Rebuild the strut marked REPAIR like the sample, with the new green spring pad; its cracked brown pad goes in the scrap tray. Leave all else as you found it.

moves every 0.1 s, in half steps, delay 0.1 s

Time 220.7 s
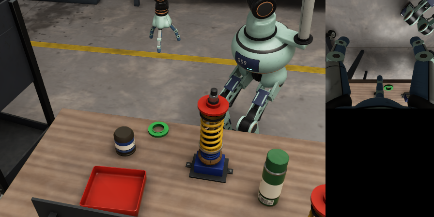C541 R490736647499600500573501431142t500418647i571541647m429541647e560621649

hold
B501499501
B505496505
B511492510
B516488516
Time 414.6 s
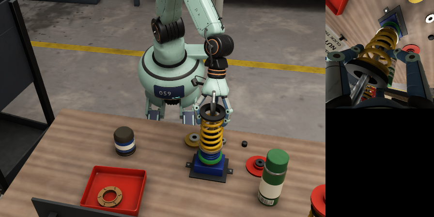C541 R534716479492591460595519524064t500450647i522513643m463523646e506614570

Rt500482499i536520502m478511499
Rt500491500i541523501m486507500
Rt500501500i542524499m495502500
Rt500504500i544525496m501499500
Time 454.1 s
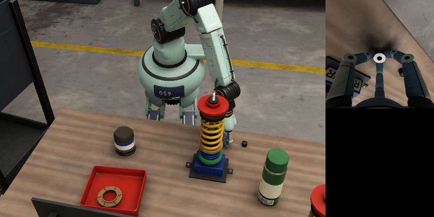C541 R550773509500600500600500495023t500480646i517510646m484509646e523636545

hold
hold
R500484500
R500464500
R500442500
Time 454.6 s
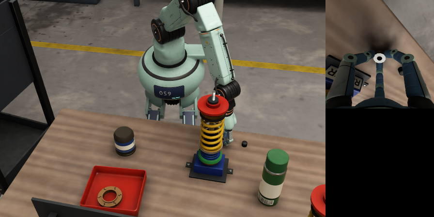C541 R550771509500600500600500495023t500480646i517510646m484509646e523635546

R500426500
R500410498500502500500
R498400496
R498394494500504500500
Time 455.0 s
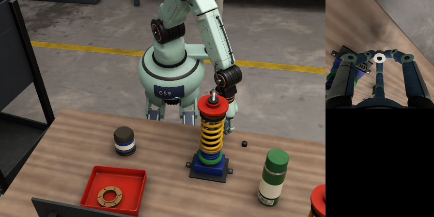C541 R550753508500600499600500494023t500480646i517510646m484509646e519626554

R498394494502508502500
R497396490502508502500
R495396488500508500500
R493396486500508500500
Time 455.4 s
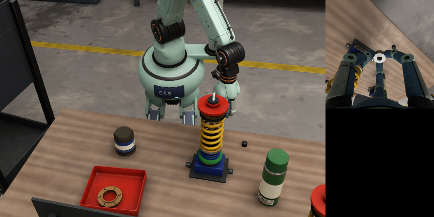C541 R549726506500600500599500489023t500480646i517510646m484509646e511615568

R491396485500508500500
R491398479500508500500
R490400477502510500500
R488400471502510500500
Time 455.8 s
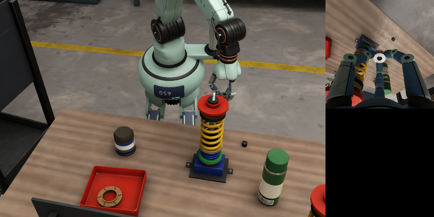C541 R547706503500600500599500483023t500480646i517510646m484509646e507612573

R484404465500508500500
R479406457500506502500
R477414451500506502500
R472426440500506500500
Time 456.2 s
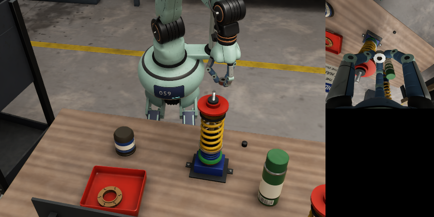C541 R543685495500600500597500477023t500480646i517510646m484509646e506612573

R465442430500506500500
R465470428
R467494432
R477512453
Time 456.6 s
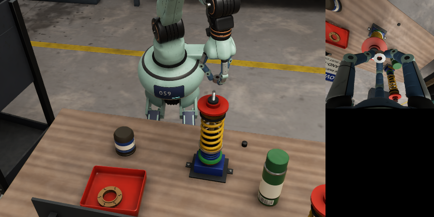C541 R535674479500600500597500474023t500480646i517510646m484509646e508619561

R486520473
R495514488
hold
Ri483489490
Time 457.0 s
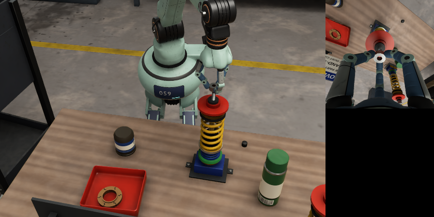C541 R533677475500600500597500474023t500480646i517510646m484509646e508621558

hold
hold
R500502500
R502506502
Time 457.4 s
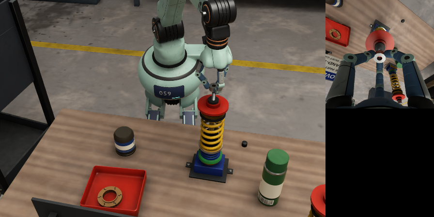C541 R533677475500600500597500474023t500480646i517510646m484509646e508621558

R502510502
R502510500
R500510500
R500510500
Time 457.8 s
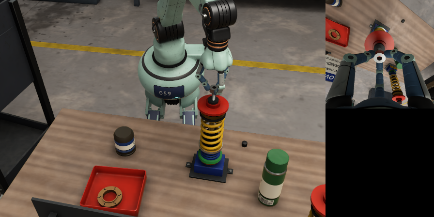C541 R534679475500600500597500474023t500480646i517510646m484509646e508621558

R500510500
R500510500
R500510500
R500510500
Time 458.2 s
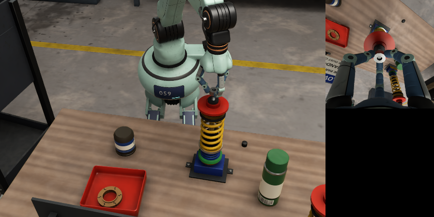C541 R534681475500600500597500474023t500480646i517510646m484509646e508621558

R500510500
R500510500
R500510500
R500510500
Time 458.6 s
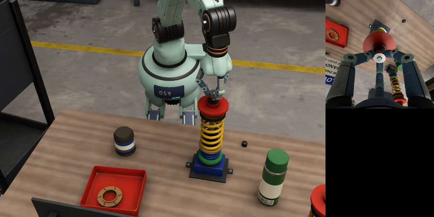C541 R534684475500600500597500474023t500480646i517510646m484509646e508621558

R500512500
R500512500
R500510500
R500500500
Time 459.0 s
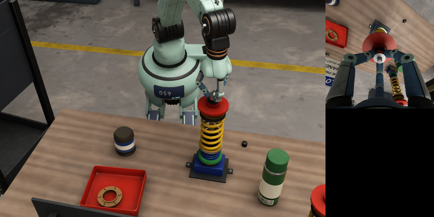C541 R533686475500600500597500474023t500480646i517509646m484509646e508621558

hold
hold
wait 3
R500500500500508500500
R500500500500544500500
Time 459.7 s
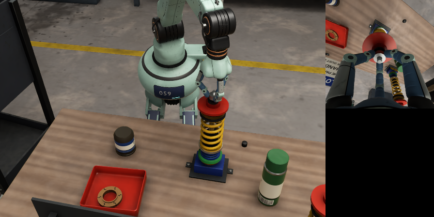C541 R533686475500600500596500473023t500480646i517509646m484509646e508621558

R500500500500582500500
R500500500500596500500
R500500502500600500500t500515493i482491491m518490490
R500500502500602500500
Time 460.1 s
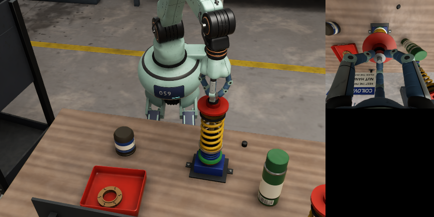C541 R533686475500600500556500417023t500480646i517509646m484509646e508621558

R502500500500600500500
R502500500500600500500
R502502500500600502500
R502502500500600502500
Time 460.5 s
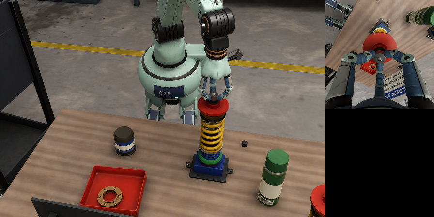C541 R533686475500600500492500400023t500480646i517510646m484509646e508621558

R502500500500602500500
R502500500500600500500
R502502500500600500500
R502500500498600500500
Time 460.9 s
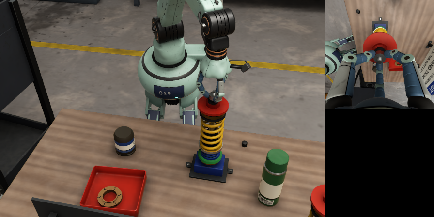C541 R533686475500600500425500434023t500480646i517510646m483509646e508621558

R502500500500602502500
R502502500500600500500
R500500500500600500500
R500500500500600500500i483488490
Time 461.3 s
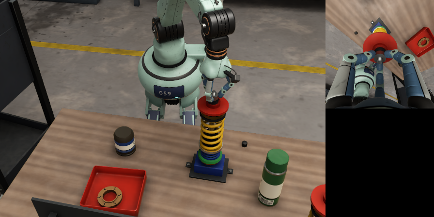C541 R533686475500600500400500505023t500481646i517511646m484510646e508621558

R500502498500602502500t500511495i487491493m515492492
R500502500500602502500t500504499i495497498m505497498
R500502500500594500500t500499500i501501500m499500500
R500502498500558500500t500497500i502502500m497501500
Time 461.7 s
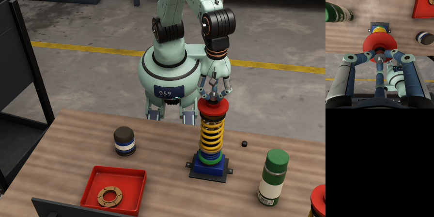C541 R533686475500600500438500578025t500480646i518511647m483510647e508621558

Rt500495500i504503500m496502500
R500500500t500492500i507504500m492504500
Rt500494500i506503500
Rt500497500i503501500m496502500
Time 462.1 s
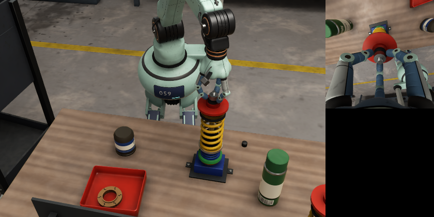C541 R533686475500600500445500583037t500473646i523514647m478513647e508621558

hold
R500500500500476500500
R500500500500434500500
R500500500500404500500
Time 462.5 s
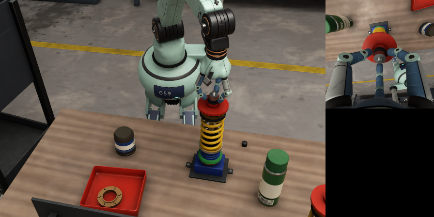C541 R533686475500600500427500568041t500471646i525514647m475514647e508621558

R500500500500394498500
R500500500500394498500
R500500500500394500500
R500500500500392500500
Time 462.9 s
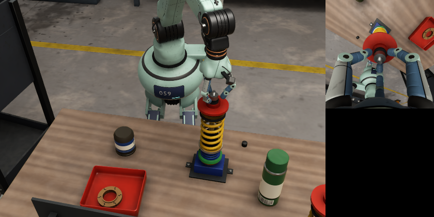C541 R533686475500600500400500504041t500471646i525514647m475514647e508621558

R500500500500392498500
R500500500500394498500
R500500500500394500500
R500500500500394500500
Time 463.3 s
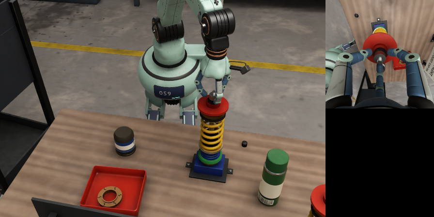C541 R533686475500600500429500430041t500471646i525514647m475514647e508620558

R500500500500392500500
R498500500500392500500
R500500500500394500500
R500500500502394498500
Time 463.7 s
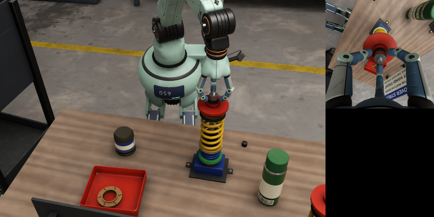C541 R533686475500600500503500400041t500471646i525514647m475514647e508620559

R500500500502392498500
R500500498500392500500
R500500500500394500500
R500500500500392500500
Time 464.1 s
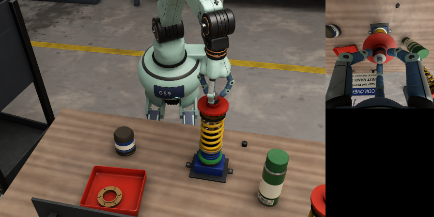C541 R533686475500600500581500441041t500471646i525514647m475514647e508621558

R500500500500392498500
R500500500500394498500
R500500500500392500500
R500500500500392500500
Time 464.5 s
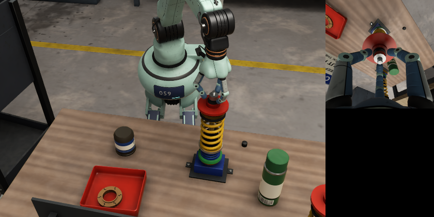C541 R533686475500600500598500520041t500471646i525514647m475514647e508621558

R500500500500394500500
R500500500500394500500t500501500i497498499m503498499
R500500500500392498500t500506498i491495497m509495496
R500500500500392498500t500504500i496498500m505497500
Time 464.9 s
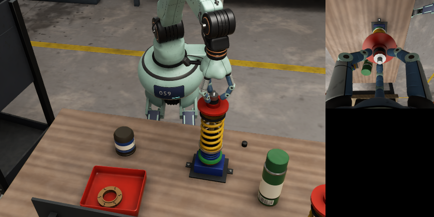C541 R533686475500600500553500585036t500473646i522513646m478513646e508621558

R500500500500394500500t500503501i498499501
R500500500500442500500t500502502i499499502m501499502
R500500500500528500500t500504501i497498501m503498501
R500500500500588500500t500505500i496498500m504498500
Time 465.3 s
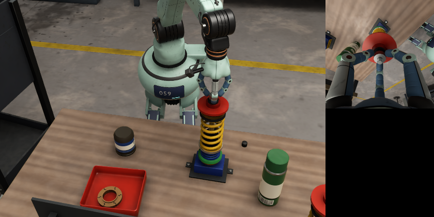C541 R533686475500600500514500599029t500477647i519511647m481511647e508621558

R500500500500606500500t500506500i495497500m503499500
R500500500500608502500t500502499i497499499m503498499
R500502500500606502500t500507496i490495495m510493495
R500502500500606500500t500513493i483491490m517489490
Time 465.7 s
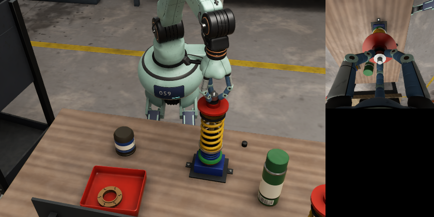C541 R533686475500600500586500552025t500480647i518510647m483511647e508621558

R500500500500606500500t500516492i479489488m520487488
R500500500500608502500i480489489
R500498500500608502500t500515493m519488489
R500498500500608500500
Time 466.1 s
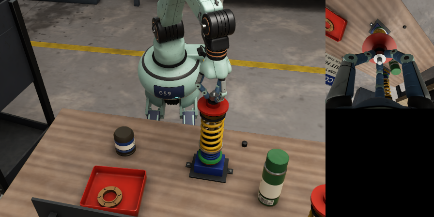C541 R533686475500600500596500473023t500481646i517509646m483510646e508621558

R500500500500608500500
R500498500500606502500
R500498500500606502500
R500500500500606500500
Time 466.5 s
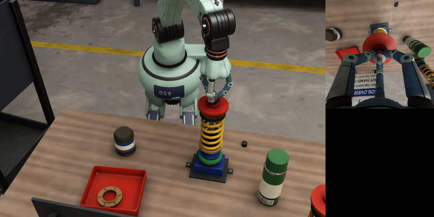C541 R533686475500600500546500411023t500480646i517509646m483510646e508621558

R500498500500608500500
R500498500500608500500
R500500500500608502500
R500498500500608502500
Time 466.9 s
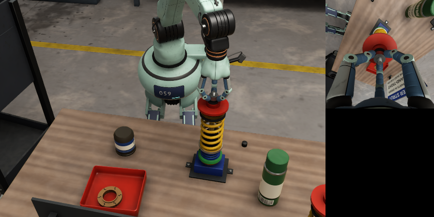C541 R533686475500600500466500406023t500480646i517509646m483510646e508621558

R500498500500606500500
R500498500498606500500
R500498500500606502500
R500498500500606500500
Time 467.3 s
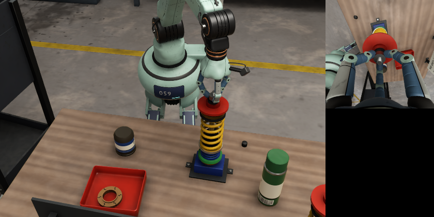C541 R533686475500600500409500459023t500481646i517509646m483510647e508621558

R500500500500608500500
R500498502500608502500
R500498500500606502500
R500500500500608500500t500508497i490495495m510494495
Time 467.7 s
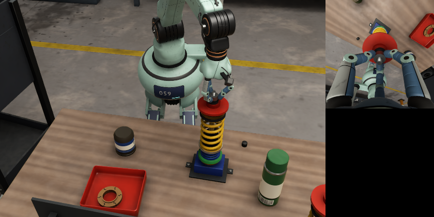C541 R533687475500600500404500529023t500481646i517509646m483510647e508621558

R500498500500608500500t500499500i500499500m500499500
R500498500500582500500t500498500i502501500m498501500
R500500500500540500500t500496500i503502500m497502500
Rt500492499i507505499m493504499
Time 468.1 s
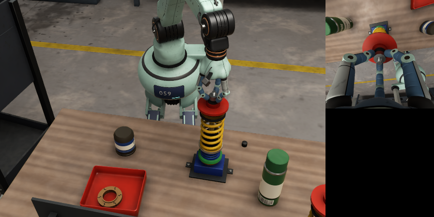C541 R533686475500600500444500583028t500478647i519510647m481511647e508621558

Rt500492500
Rt500496500i505503500
R500500500500496502500m498501500
R500500500500462500500
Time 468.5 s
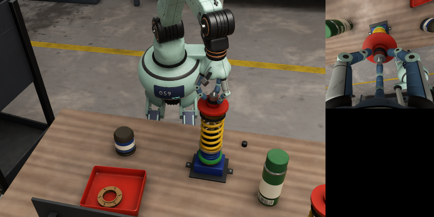C541 R533686475500600500444500583042t500471646i525514646m475514646e508621558

R500500500500420500500
R500500500500400500500
R500500500500394498500
R500500500500392498500
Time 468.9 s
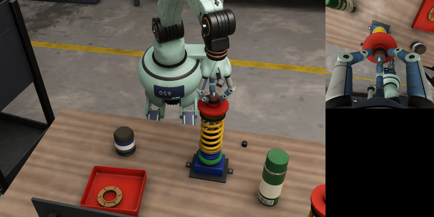C541 R533686475500600500407500537042t500471646i525514646m475514646e508621558

R500500500500394500500
R500500500500394500500
R500500500500392498500
R500500500500392498500
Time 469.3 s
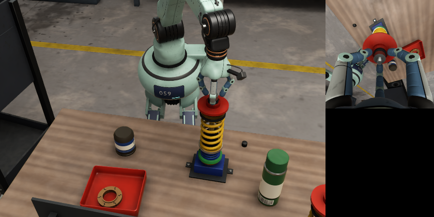C541 R533686475500600500414500449042t500471646i525514646m475514646e508621558

R500500500500394500500
R500500500500394500500
R500500500500394500500
R500500500500394500500
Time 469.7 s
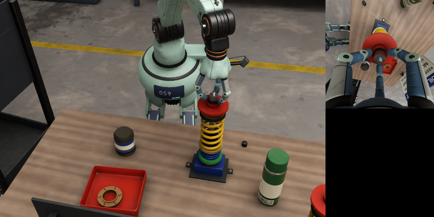C541 R533686475500600500479500402042t500471646i525514646m475514646e508620558

R500500500500392500500
R500500500502392500500
R500500500502394500500
R500500500500394498500
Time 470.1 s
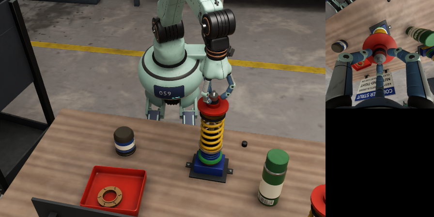C541 R533686475500600500548500412042t500471646i525514646m475514646e508621558

R500500500500392498500
R500500500500392500500
R500500500500394500500
R500500500500394500500
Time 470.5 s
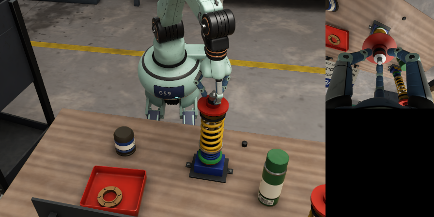C541 R533686475500600500597500475042t500471646i525514646m475514646e508621558

R500500500500394500500
R500500500500392500500
R500500500500392498500t500502500i498499500m502499500
R500500500500394498500t500503499i496498499m504498499
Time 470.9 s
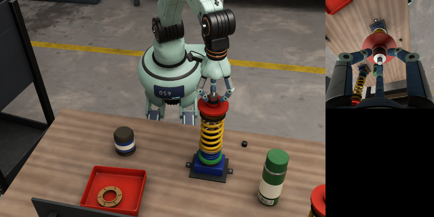C541 R533686475500600500584500554042t500471646i525514646m475514646e508621558

R500500500500394500500t500502500i498499500m501499500
R500500500500394500500t500504500i496498500m503498500
R500500500500398500500t500503501m503498501
R500500500500466500500t500504500i496498500
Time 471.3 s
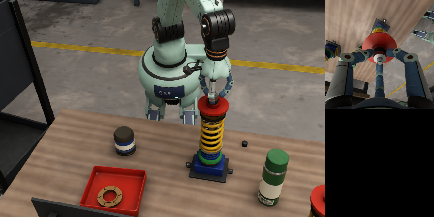C541 R533686475500600500519500598034t500475646i522513646m478513646e508621558

R500500500500552500500t500504500i496498500m504498500
R500500500500598500500t500505500i496498500m505497500
R500500500500606500500t500504500i496498500
R500500500500606500500t500501499i498499499m502499499
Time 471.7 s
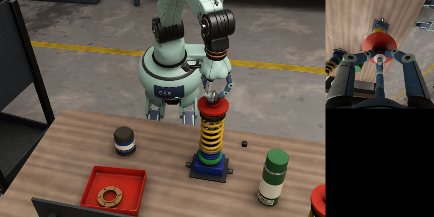C541 R533686475500600500555500584026t500479647i519511647m482511647e508621558

R500500500500608502500t500507496i491495495m509495495
R500500500500606502500t500512494i484491491m516490491
R500500500500606500500t500515493i481489489m518489489
R500500500500608500500
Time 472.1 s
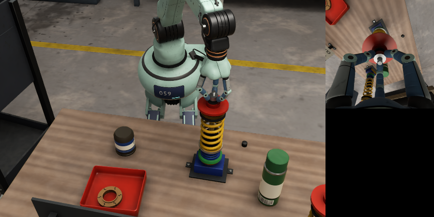C541 R533687475500600500600500508023t500480646i517510646m483510646e508621558

R500500500500608500500i482490490
R500498500500608502500
R500498500500606502500m517490491
R500498500500606500500
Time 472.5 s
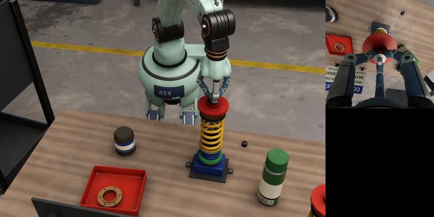C541 R533687475500600500574500432023t500480646i517509646m483510646e508621558

R500498500500608500500
R500500500500608500500
R500500500500606500500
R500498500500608500500
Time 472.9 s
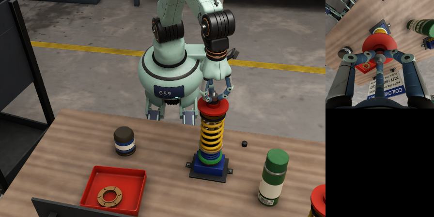C541 R533687475500600500501500400023t500480646i517509646m483510646e508621558

R500498500500608502500
R500498500500606502500
R500500500500606500500
R500500500498606500500
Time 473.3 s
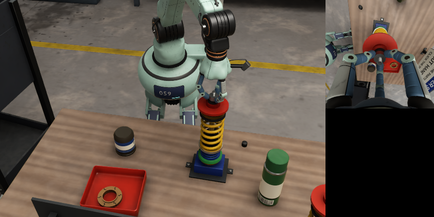C541 R533687475500600500436500424023t500480646i517509646m483510646e508621558

R500498500500608502500i482491490m517489490
R500498500500606502500
R500500500500606500500
R500498500500608500500
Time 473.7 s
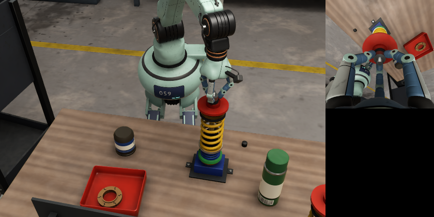C541 R533687475500600500400500495023t500481646i517510646m483509646e508621558

R500498500500608502500t500512495i485492492m515491492
R500498500500606502500t500505498i494496497m506496497
R500498500500604500500t500499500i501500500m499500500
R500500500500570500500t500497500i502501500m498501500
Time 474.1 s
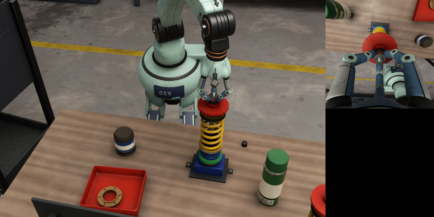C541 R533687475500600500435500576025t500480646i518510646m482510646e508621558

R500500500500528500500t500495500i504502500m496502500
Rt500493500i506504500m494504500
hold
hold
